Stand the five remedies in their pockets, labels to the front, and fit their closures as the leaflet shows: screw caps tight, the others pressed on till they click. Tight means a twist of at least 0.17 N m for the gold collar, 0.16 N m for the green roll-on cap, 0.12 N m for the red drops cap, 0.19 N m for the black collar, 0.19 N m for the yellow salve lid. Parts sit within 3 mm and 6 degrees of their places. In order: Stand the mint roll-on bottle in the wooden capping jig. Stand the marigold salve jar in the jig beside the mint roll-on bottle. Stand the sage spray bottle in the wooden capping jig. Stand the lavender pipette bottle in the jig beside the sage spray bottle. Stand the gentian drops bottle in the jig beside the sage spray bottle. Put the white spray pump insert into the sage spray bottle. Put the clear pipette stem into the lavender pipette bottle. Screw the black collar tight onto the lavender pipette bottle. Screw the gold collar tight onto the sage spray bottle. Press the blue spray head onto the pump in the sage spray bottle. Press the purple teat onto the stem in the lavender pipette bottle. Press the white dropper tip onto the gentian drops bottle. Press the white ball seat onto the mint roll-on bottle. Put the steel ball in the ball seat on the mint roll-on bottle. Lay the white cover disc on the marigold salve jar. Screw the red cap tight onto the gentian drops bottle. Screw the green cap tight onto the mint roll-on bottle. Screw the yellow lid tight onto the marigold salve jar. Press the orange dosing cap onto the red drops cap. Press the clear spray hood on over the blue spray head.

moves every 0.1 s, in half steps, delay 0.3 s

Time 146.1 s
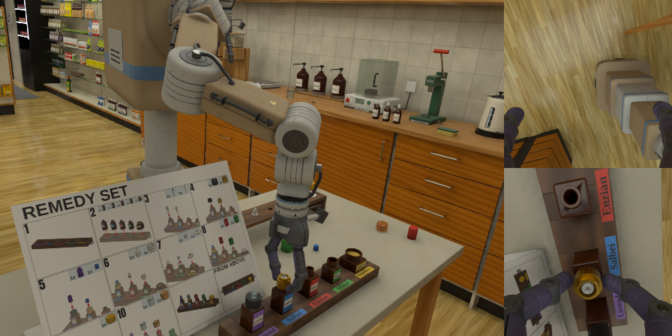C519 R523615418500600500569500427028t500477645i500521646e476522426 L472532666500600500548500412126t500575646i500426647e417445666

R498496502500394500500t500499501
R496496499500394500500t500499500e509476496
R498494500500392498500
R498494502500394498500
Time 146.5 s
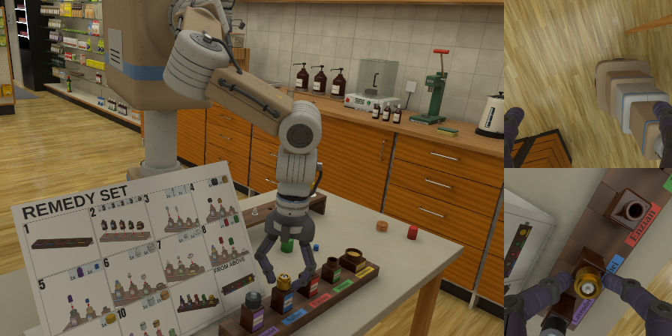C519 R523615419500600500599500488031t500476646i500523647e479515424 L472532666500600500548500412126t500575646i500426647e417445666

R496496501500394500500
R498496502500394500500e516478499
R498496502500392500500
R498496502500392500500
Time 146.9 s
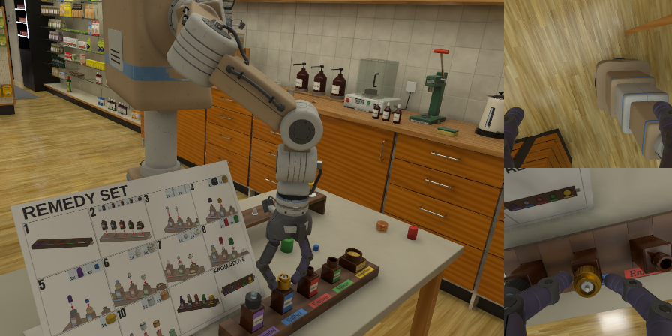C519 R523614418500600500571500571033t500475646i500524647e481509423 L472532666500600500548500412126t500575646i500426647e417445666

R496498499500394500500e518482502
R498498500500392500500
R498496502500392498500
R498496502498394498500
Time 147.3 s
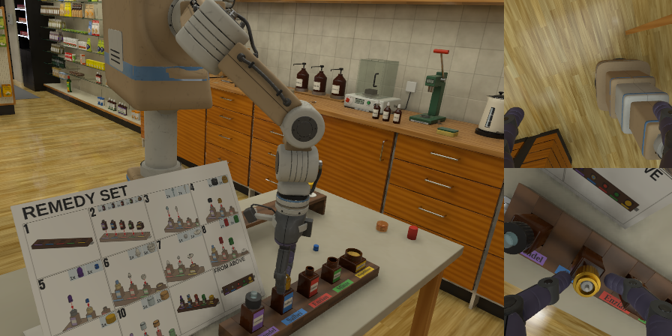C519 R523614419500600500507500600033t500475646i500524647e485504423 L472532666500600500548500412126t500575646i500426647e417445666

R496496501498394500500e514488503
R498496502500392500500
R498496500500408500500t500504500i500495500
R498498500500432500500
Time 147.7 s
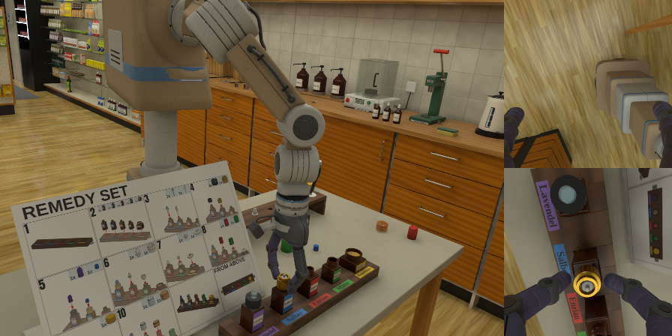C519 R523614418500600500432500574033t500475646i500524647e489500424 L472532666500600500548500412126t500575646i500426647e417445666

R498498502500460498500t500504500i500495500
Rt500504500i500495500
Rt500502500i500499500
R498496500500500500500t500505498i500491497
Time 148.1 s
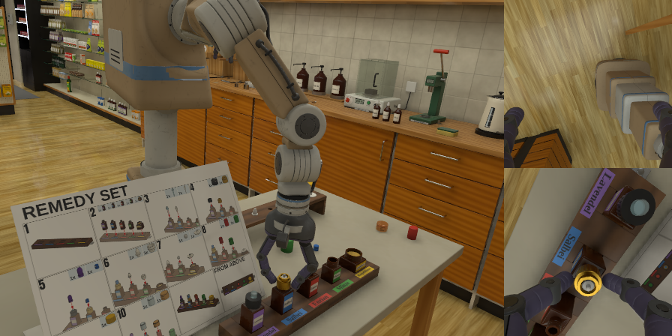C519 R523614419499600500403499523026t500478646i500521647e491498424 L472532666500600500548500412126t500575646i500426647e417445666

R498498500500516500500t500510496i500484493
R498498502500548500500t500514495i500478491e493512496
R498498502500576500500
R496498501500594500500t500514495i500479492
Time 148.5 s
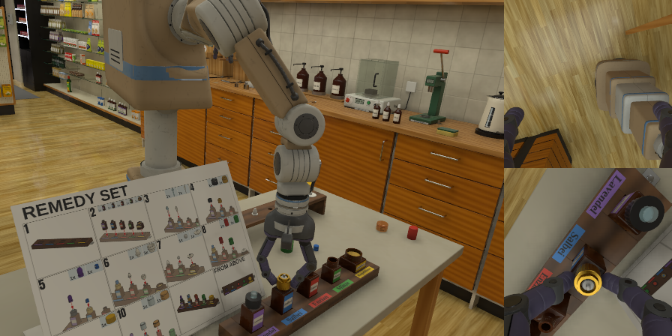C519 R523614418500600500402500520023t500480646i500519647e491498424 L472532666500600500548500412126t500575646i500426647e417445666

R496498499500606500500t500515494i500477490
R496498499500606500500e484520497
R496498501500606500500
R498498502500608500500
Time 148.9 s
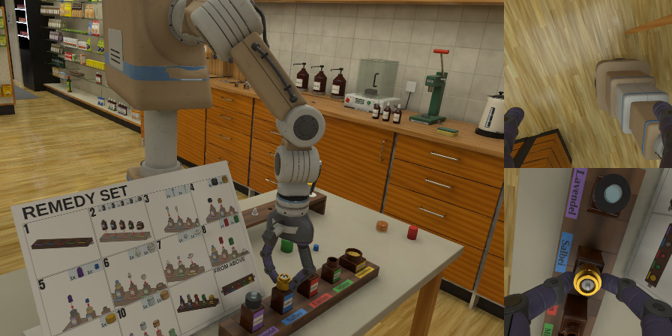C519 R523615419500600500431500572020t500481645i500518646e488501424 L472532666500600500548500412126t500575646i500426647e417445666

R496498501500608500500e484522499
R496498501500610500500
R496498501502610500500
R498498502502606500500e487526502
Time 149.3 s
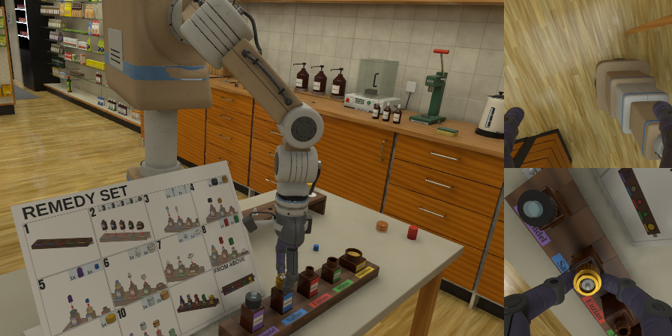C519 R523615418500600500504500600020t500481645i500518646e484505423 L472532666500600500548500412126t500575646i500426647e417445666

R498498502500606500500
R498498502500606500500
R498498502500608500500e489528504
R498498500500608500500
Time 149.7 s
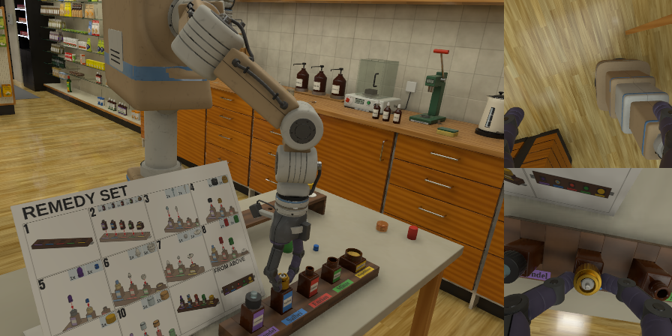C519 R523615418500600500582500557020t500481645i500518646e481511423 L472532666500600500548500412126t500575646i500426647e417445666

R498498500500606500500
R498498502500608500500e486532507
R498498502500608500500
R498498502500610500500
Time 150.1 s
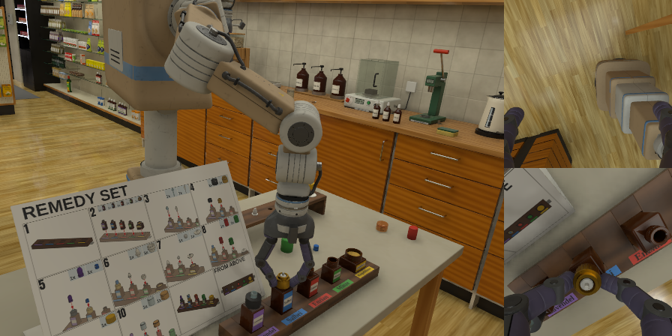C519 R523615418500600500599500489020t500481645i500517646e478516424 L472532666500600500548500412126t500575646i500426647e417445666

R498498502500592500500
R498498502500566500500
R498498502500540500500
R496498501500516500500
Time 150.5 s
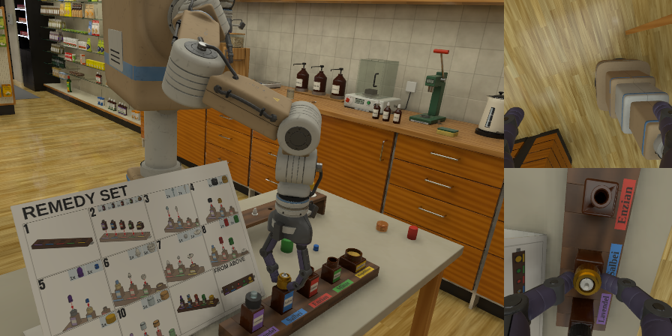C519 R523615418500600500562500421020t500481645i500517646e476522426 L472532666500600500548500412126t500575646i500426647e417445666

hold
hold
hold
R498498502500498500500t500508497i500488496
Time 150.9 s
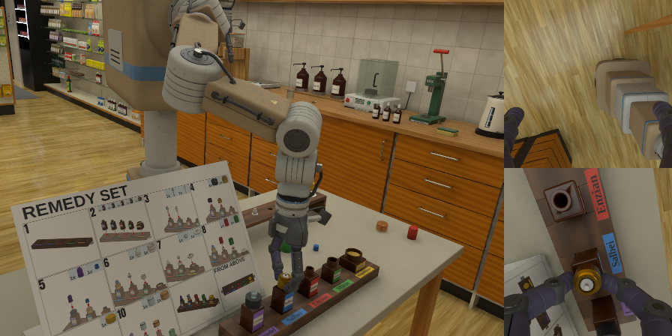C519 R522615418500600500540500408020t500481645i500518646e475523426 L472532666500600500548500412126t500575646i500426647e417445666

R498498502500496500500t500499500i500499500
R498498502500496500500t500498500i500502500
R498498502500492500500t500496500i500504500
R498498500500466500500e500498500
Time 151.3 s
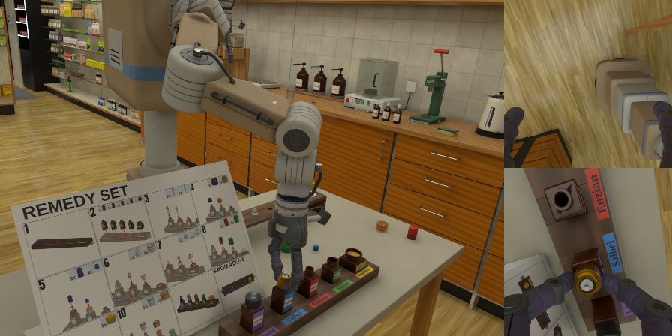C519 R523615418499600500542500409022t500480645i500518646e476523426 L472532666500600500548500412126t500575646i500426647e417445666

R498496500500434498500
R498496502500410498500
R498496502500396500500i500502500
R498496502500388500500t500499500
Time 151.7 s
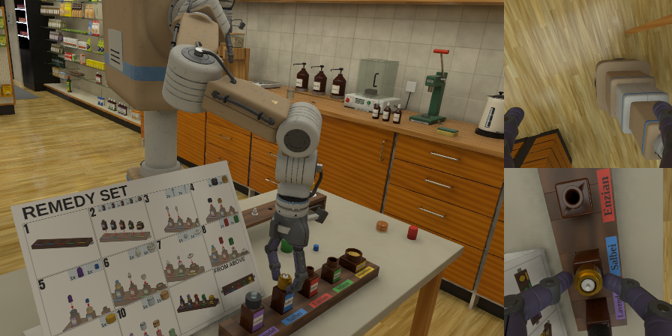C519 R523615418500600500564500423029t500476646i500522646e476522426 L472532666500600500548500412126t500575646i500426647e417445666

R498496502500386500500e513472495
R496496499500388500500i500501500
R496496499500388500500
R496496501500386500500e515476497
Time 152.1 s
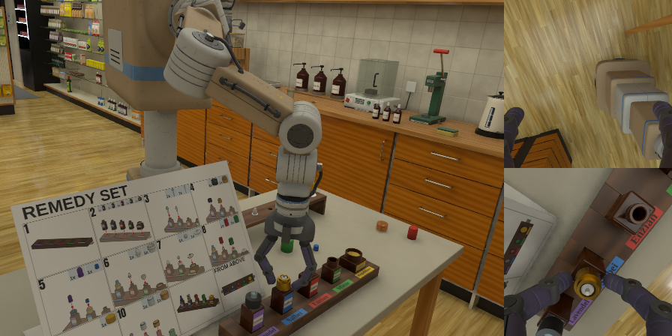C519 R523615419500600500600500494032t500475646i500524646e478515424 L472532666500600500548500412126t500575646i500426647e417445666

R498496502500388498500
R500496500500388498500
R498496500500388500500
R498496502500388500500e516478501
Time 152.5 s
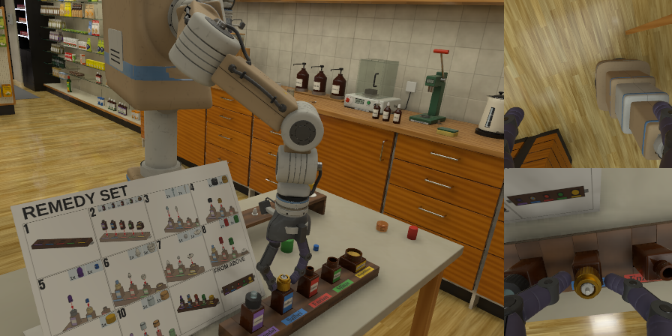C519 R523615418500600500570500571033t500475646i500524646e481509423 L472532666500600500548500412126t500575646i500426647e417445666

R498496502500386500500
R498496500500388498500
R496498501500386498500
R498496502498388500500e516486503
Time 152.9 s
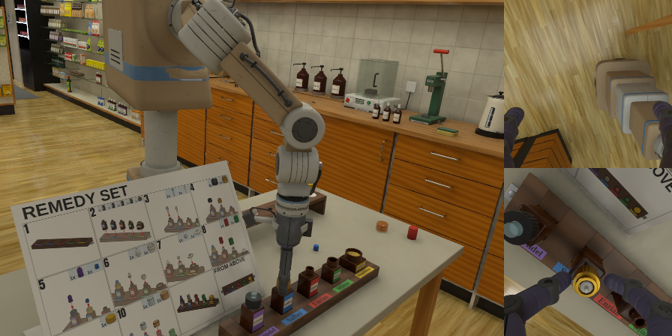C519 R523615418500600500492500600033t500475646i500524646e486504423 L472532666500600500548500412126t500575646i500426647e417445666

R498496502498388500500
R498496500500388500500
R496498499500392500500t500504500i500496500e516490501
R498498502500414498500
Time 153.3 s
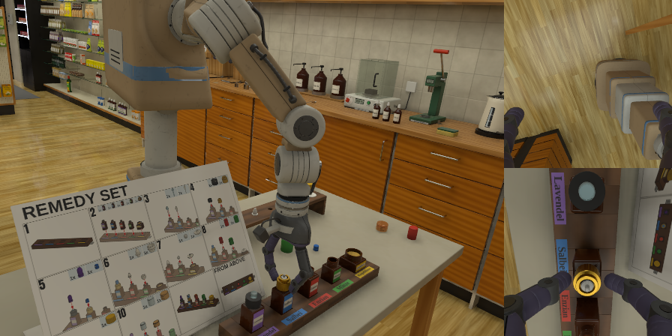C519 R523615419500600500420500560033t500475646i500524646e489500424 L472532666500600500548500412126t500575646i500426647e417445666

R496496501500442498500i500496500
R498496502500472500500t500504500i500496500
Ri500496500
Rt500503499i500494498
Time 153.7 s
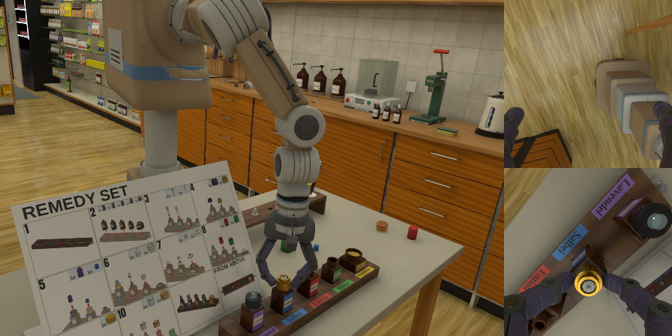C519 R523615419500600501400500500026t500479646i500521646e492498425 L472532666500600500548500412126t500575646i500426647e417445666

R498496500500506500500t500511496i500481493
R498498500500532500500t500519492i500470486
R496500501498564500500t500522490i500468484e492512498
R496498501498590500500t500524489i500467483
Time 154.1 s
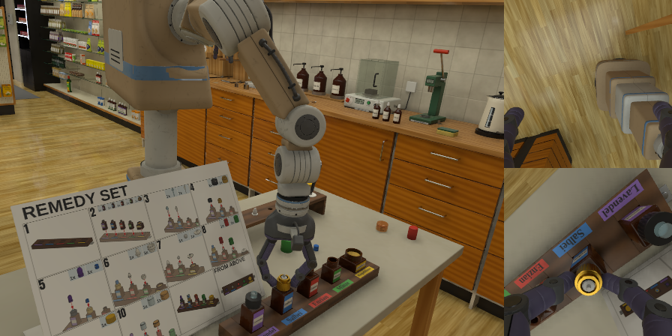C519 R523615419499600501400499498022t500480646i500519646e492498425 L472532666500600500548500412126t500575646i500426647e417445666

R496498499500606498500t500525488i500465481
R498498500500610500500t500525488e488516498
R498498500500612500500i500464480
R496498501500612500500
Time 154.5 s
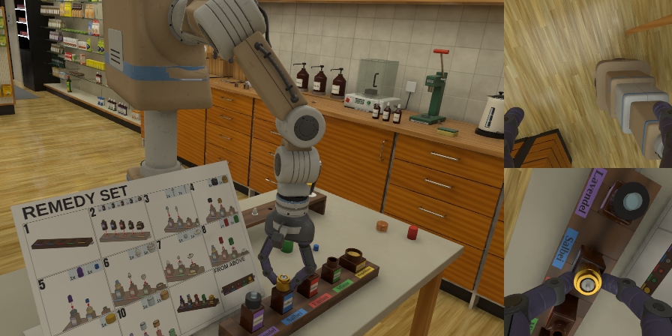C519 R523615419500600500418500557019t500481645i500517646e490500424 L472532666500600500548500412126t500575646i500426647e417445666

R496498501500610500500e482518498
R498498502500610500500
R496498501500612500500
R496498501500612500500e480526500
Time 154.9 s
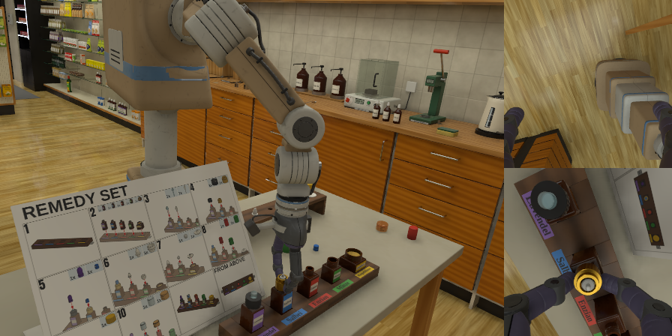C519 R523615418500600500488500599019t500482645i500517646e486504423 L472532666500600500548500412126t500575646i500426647e417445666

R498498502500612498500
R498498502500610498500
R498498502502614500500
R498498502502612500500e485534505
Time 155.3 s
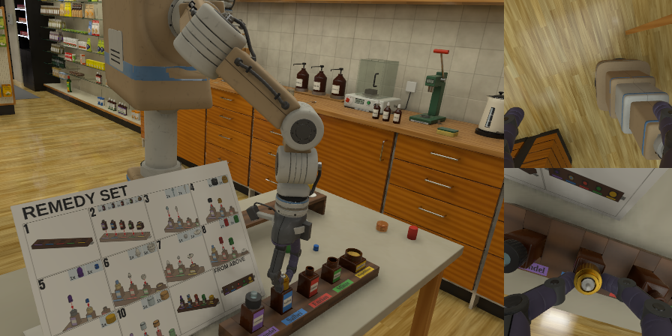C519 R523615418500600500566500575019t500482645i500517646e482509423 L472532666500600500548500412126t500575646i500426647e417445666

R498498500500612500500
R498498502500612500500
R498498502500608500500
R498498502500582500500
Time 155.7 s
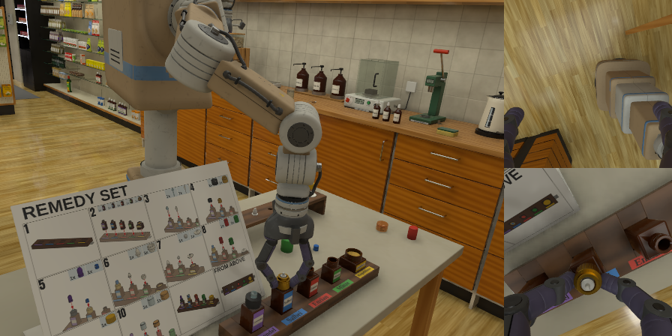C519 R523615418500600500599500489019t500482645i500517646e478515424 L472532666500600500548500412126t500575646i500426647e417445666

R498498502500554500500
R498498502500528500500
hold
hold
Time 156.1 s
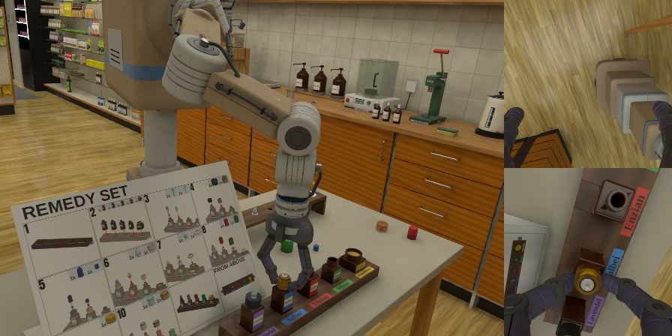C519 R522615418500600500581500442020t500481645i500518646e477520425 L472532666500600500548500412126t500575646i500426647e417445666

R498498500500512500500
R498498500500522500500
R498498502500516500500
hold
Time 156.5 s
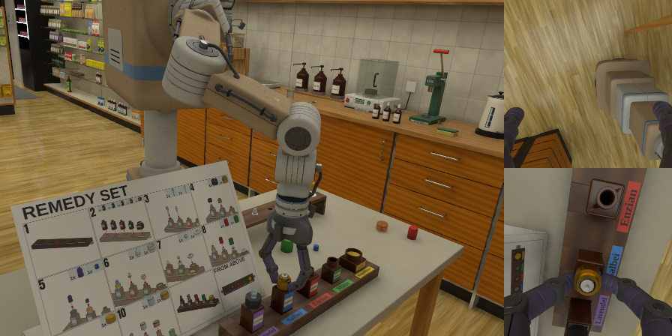C519 R523615418500600500576500436020t500481645i500518646e477520425 L472532666500600500548500412126t500575646i500426647e417445666

hold
R498496502t500519492i500472487
Rt500507498i500490497
R498494502t500499500i500501500
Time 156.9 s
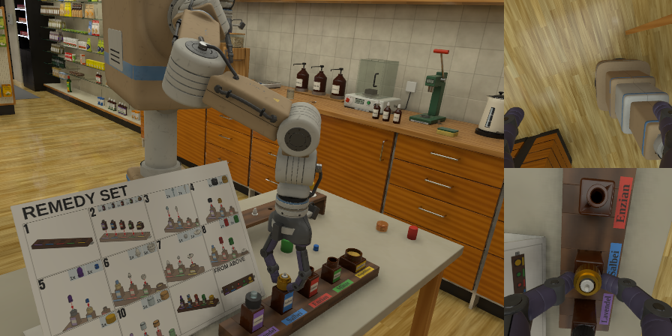C519 R523615418500600500572500431020t500481645i500518646e476520425 L472532666500600500548500412126t500575646i500426647e417445666

R498490502t500497500i500503500
R498478502t500495500i500504500
R498464502t500498500i500502500e495474493
R499452506500498500500e500458490
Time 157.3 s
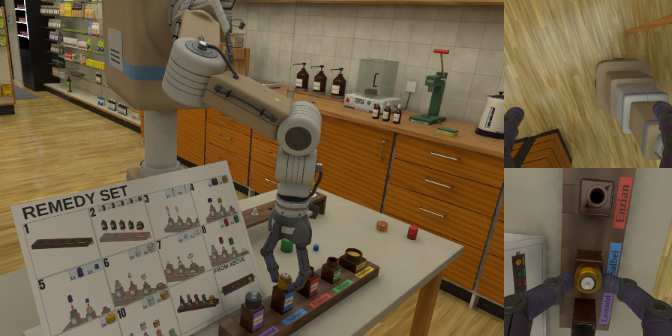C519 R523615418500600500572500431024t500479646i500520646e476520425 L472532666500600500548500412126t500575646i500426647e417445666

R506446520500492500500i500501500e508448489
R517460546500474500500e524452493
R528476573500452500500t500499500e539462498
R536490595500434500500e560472504
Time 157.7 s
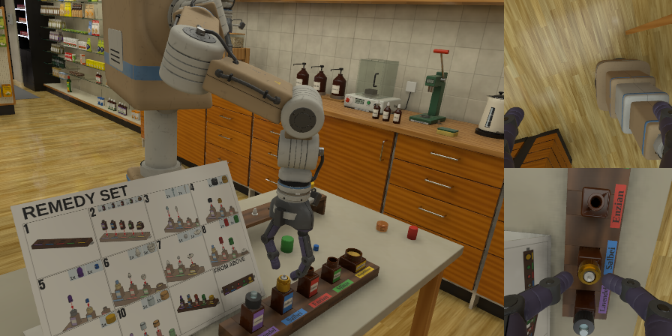C519 R524604422500600500575500434029t500477645i500522646e476512423 L472532666500600500548500412126t500575646i500426647e417445666

R539496608500424500500i500501500e573482511
R542500615502420500500e589492522
R544500615502418500500e605484534
R545508613500418500500e615480546
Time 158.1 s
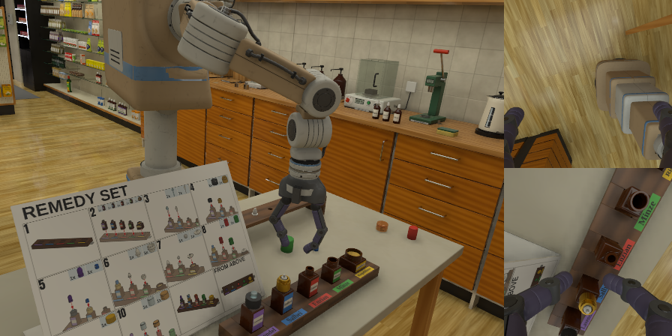C519 R531603439500600499596500472030t500476646i500523646e488506424 L472532666500600500548500412126t500575646i500426647e417445666

R541520612502420500500
R539532608502420500500
R538544604502418500500
R531554588502418498500e576532579
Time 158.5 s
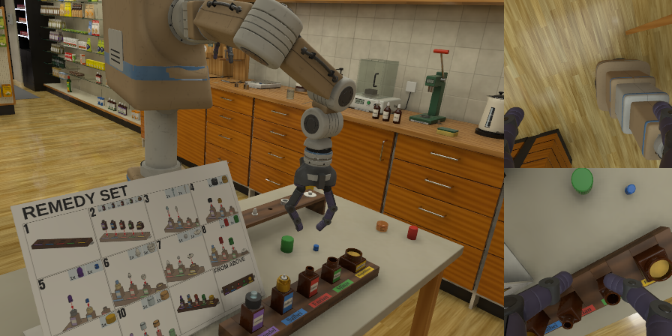C519 R542607467500600499592500540031t500476645i500524646e512503434 L472532666500600500548500412126t500575646i500426647e417445666

R525558570502420498500e555540570
R515558546500430498500e541532559
R509552526500444498500
R504538511500466498500
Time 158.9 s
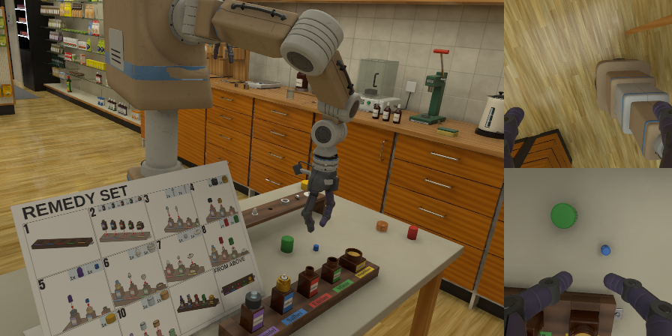C519 R549618484499600500558501581031t500476645i500524646e529508451 L472532666500600500548500412126t500575646i500426647e417445666

R499524504500484498500
R498510500
hold
hold
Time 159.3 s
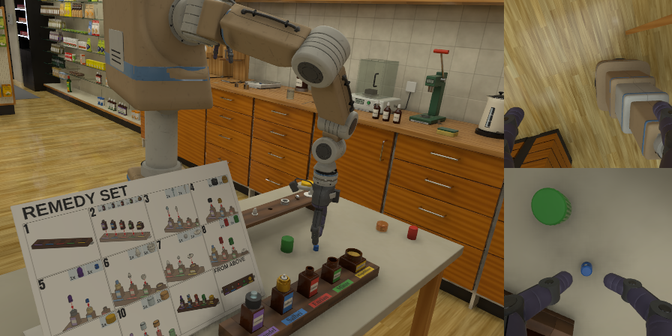C519 R550628487500600500532500595031t500476645i500524646e534513458 L472532666500600500548500412126t500575646i500426647e417445666

hold
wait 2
R498512500t500504500i500496500
R498526498
R496522497i500496500
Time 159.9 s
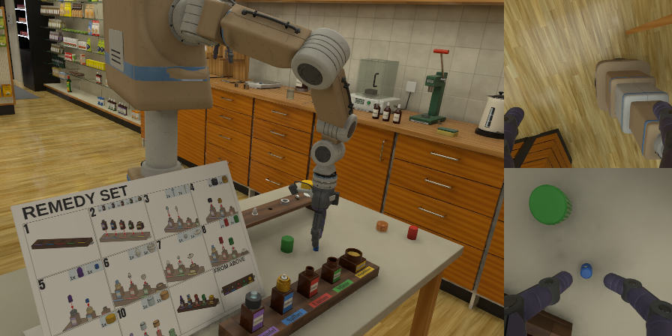C519 R550628487500600500533500595031t500476645i500524646e534514458 L472532666500600500548500412126t500575646i500426647e417445666

R498510502t500504500i500496500
R498502502i500496500
Rt500504500i500496500
R496498499t500504500i500496500
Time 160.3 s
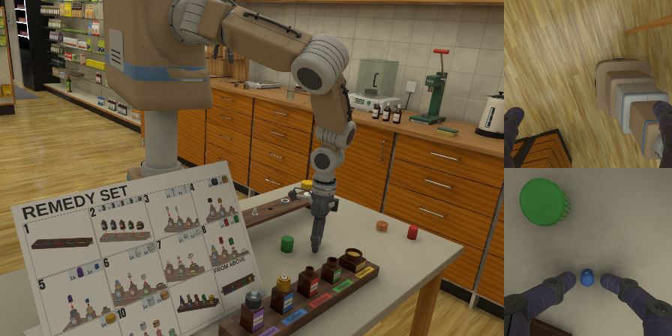C519 R550633487500600500533500595022t500481645i500519646e534517460 L472532666500600500548500412126t500575646i500426647e417445666

Ri500496500
R498496500t500504500i500496500
R498492500t500504500i500496500
R498480500t500501500i500497499
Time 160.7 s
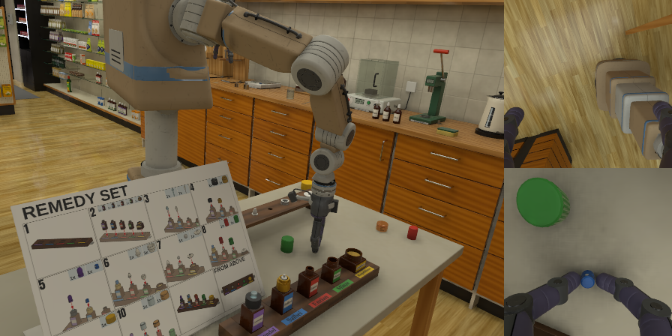C519 R550633487500600500533500595013t500486645i500515646e534517460 L472532666500600500548500412126t500575646i500426647e417445666

R497464495t500504498i500491496
R491444484t500508496i500485493
R484426468500498500500t500510495i500485493
R475416444t500510496i500485494
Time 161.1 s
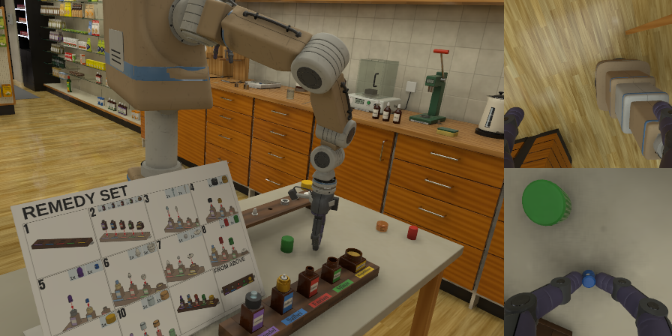C519 R550629487500600500533500595010t500487646i500513646e533514458 L472532666500600500548500412126t500575646i500426647e417445666

R465418421500496502500
R458430404500496502500
R454442393500496502500
R453454389
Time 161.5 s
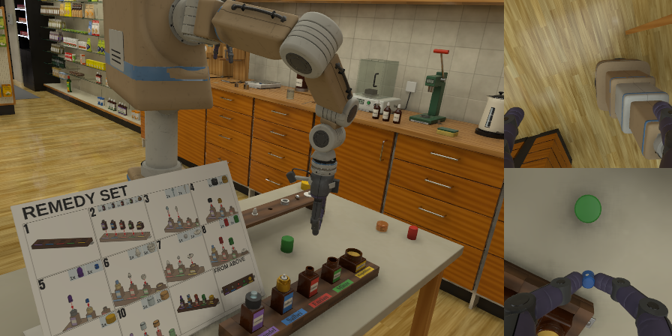C519 R546613475501600500531500595008t500487645i500512646e522505442 L472532666500600500548500412126t500575646i500426647e417445666

R451466388500496500500
R450474382
R450482384498498502500
R452490392498496502500
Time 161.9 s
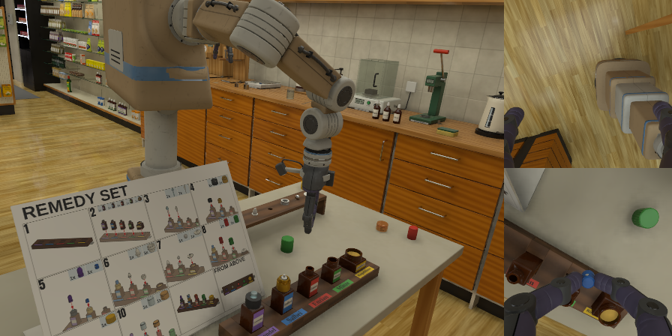C519 R536603451500600501528499596008t500487645i500512646e498502427 L472532666500600500548500412126t500575646i500426647e417445666

R457498401e449496490
R465506421498498500500
R473512442498498500500
R483516462
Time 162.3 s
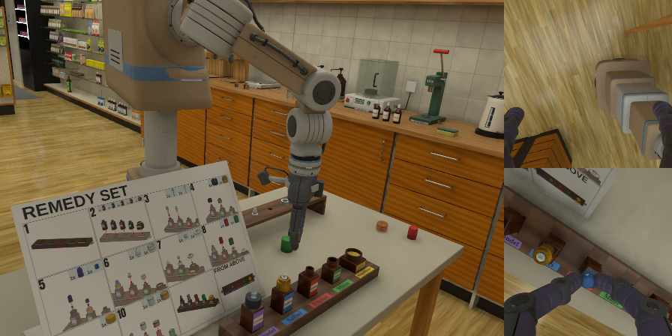C519 R526601427500600501526499597008t500487645i500512646e482500423 L472532666500600500548500412126t500575646i500426647e417445666

R491516482
R495508495
hold
hold
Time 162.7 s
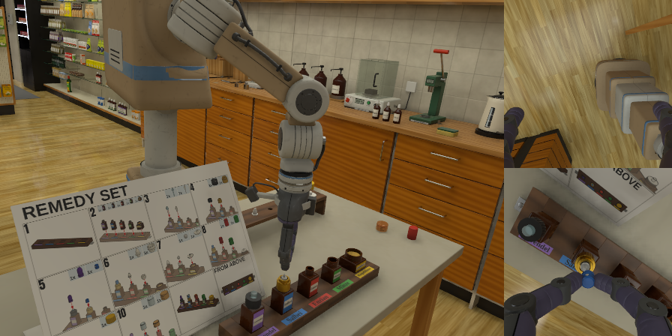C519 R523605418500600500525500597008t500487645i500512646e481500422 L472532666500600500548500412126t500575646i500426647e417445666

hold
hold
hold
R497498504
hold
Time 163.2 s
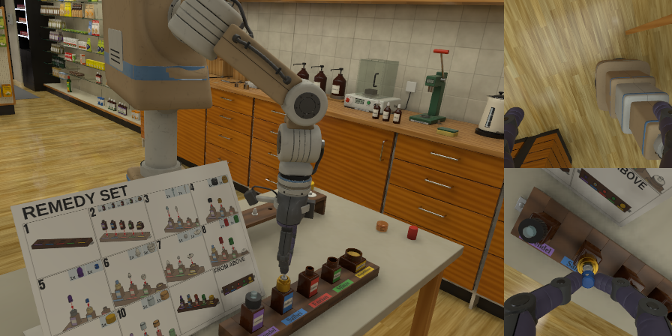C519 R523605418500600500525500597008t500487645i500512646e481500422 L472532666500600500548500412126t500575646i500426647e417445666

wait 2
R498506500t500516492i500477488
R498514500t500524487i500466480
R498514502t500524486i500466479
R498510502t500524487i500465479
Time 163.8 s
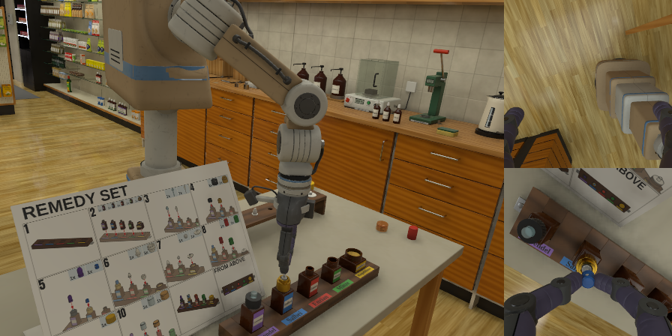C519 R523606418500600500525500597008t500487645i500512646e481501423 L472532666500600500548500412126t500575646i500426647e417445666

R498512502
R498516502
R498518502
R498516502
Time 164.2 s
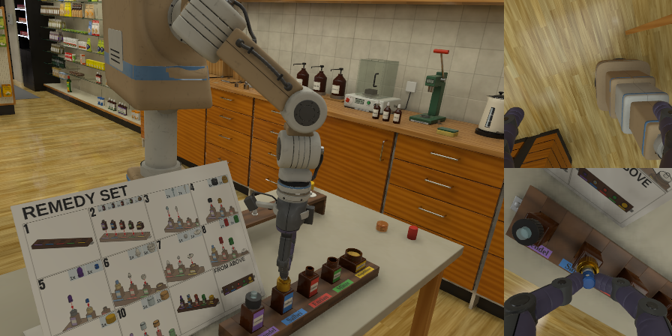C519 R523608418500600500525500597006t500489644i500512646e483501423 L472532666500600500548500412126t500575646i500426647e417445666

R498516502
R498518502
hold
hold
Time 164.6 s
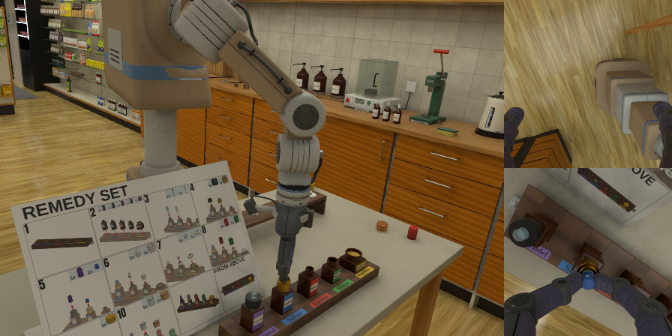C519 R523610418500600499525500597007t500488645i500511645e484502423 L472532667500600500548500412126t500575646i500426647e418445666

hold
R498506500
R498496500
R498490500
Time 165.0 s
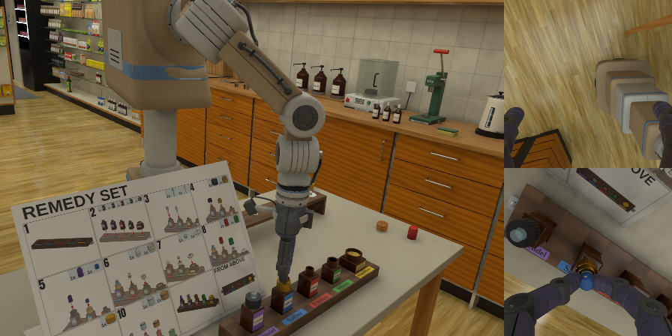C519 R523610419500600500525500597007t500487645i500510644e484502423 L471533667500600500548500412126t500575646i500426647e418445666

R496488499
R496486501t500524487i500465478
R495488503
hold
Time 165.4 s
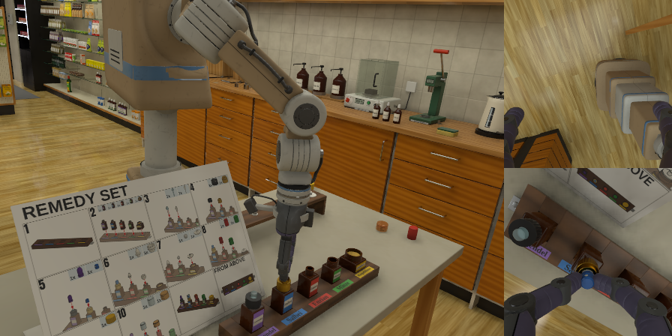C519 R523609418500600500525500597007t500488645i500511645e483501423 L472532666500600500548500412126t500575646i500426647e417445666

hold
hold
R498502500
R498506500
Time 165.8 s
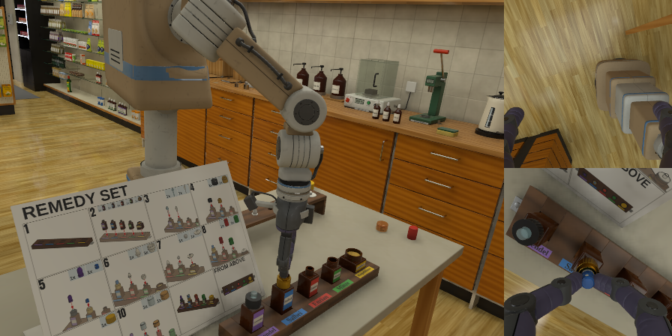C519 R523608418500600500525500597007t500488645i500511645e482501423 L472532666500600500548500412126t500575646i500426647e417445666

R498506502
R496504501t500518492i500472485e500510500
R498498502t500506498i500490496
Rt500499500i500501500
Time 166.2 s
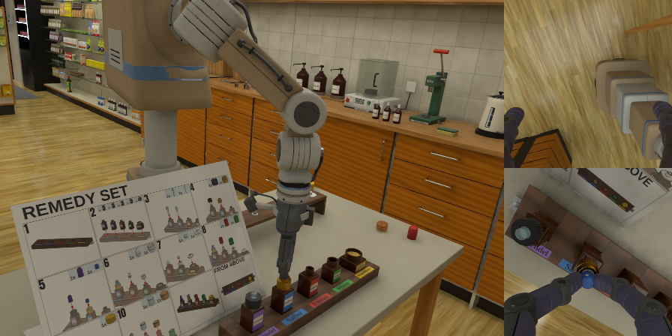C519 R523609418500600500525500597007t500488645i500511645e483501423 L472532666500600500548500412126t500575646i500426647e417445666

R498496502t500497499i500503500
R498492502t500501499i500500499
R498480500t500499500i500501500
R497466504500498500500t500491500i500509500
